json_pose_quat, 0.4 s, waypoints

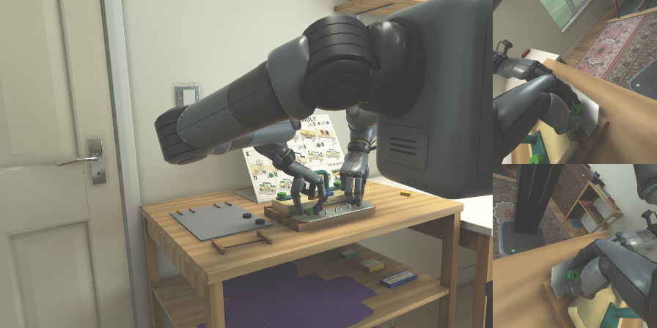R 555 -85 48, 0 0 -100, -68 74 0, 24, tips 16 26 123, 25 66 125, 6 66 124, -13 42 57. L 515 84 48, 0 2 -100, 12 99 2, 23, tips 17 -27 124, 25 -67 125, 6 -67 124, -13 -42 57. Base. Camera -394 467 356, 96 -23 -18, -24 -97 -4
{"right": {"position": [0.555, -0.085, 0.048], "rotation": [0.002, -0.363, 0.932, -0.001], "gripper": 0.024, "thumb": [0.016, 0.026, 0.123], "index": [0.025, 0.066, 0.125], "middle": [0.006, 0.066, 0.124], "ring": [-0.013, 0.042, 0.057]}, "left": {"position": [0.515, 0.084, 0.048], "rotation": [0.001, 0.060, 0.998, 0.009], "gripper": 0.023, "thumb": [0.017, -0.027, 0.124], "index": [0.025, -0.067, 0.125], "middle": [0.006, -0.067, 0.124], "ring": [-0.013, -0.042, 0.057]}, "base": [0.000, 0.000, 0.000]}

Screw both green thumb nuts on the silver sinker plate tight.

{"right": {"position": [0.556, -0.085, 0.049], "rotation": [-0.003, -0.706, 0.708, -0.002], "gripper": 0.023, "thumb": [0.017, 0.027, 0.123], "index": [0.025, 0.067, 0.125], "middle": [0.006, 0.067, 0.124], "ring": [-0.013, 0.040, 0.063]}, "left": {"position": [0.514, 0.081, 0.048], "rotation": [0.005, -0.341, 0.940, -0.001], "thumb": [0.017, -0.026, 0.124], "index": [0.025, -0.066, 0.125], "middle": [0.006, -0.066, 0.124], "ring": [-0.013, -0.042, 0.059]}}
